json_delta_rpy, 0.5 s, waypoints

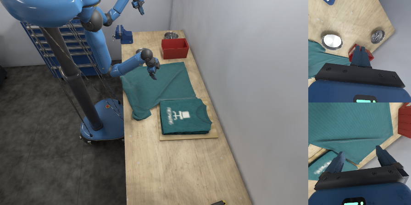R 390 -383 1113, 42 8 -91, 70 61 37, 94. L 650 221 1203, 32 -15 -93, 95 5 32, 4. Base. Camera -152 -1105 1991, 35 47 -81, 83 -56 3

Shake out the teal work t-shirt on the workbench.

{"right": {"position": {"x": 0.0, "y": -0.7, "z": -0.2}}, "left": {"position": {"x": 0.1, "y": -0.7, "z": 0.0}, "rotation": {"roll": 0.1, "pitch": 0.0, "yaw": 0.0}, "grip": 0.07}, "base": {"forward": -3.2, "left": -1.0, "turn_left": 8.4}}
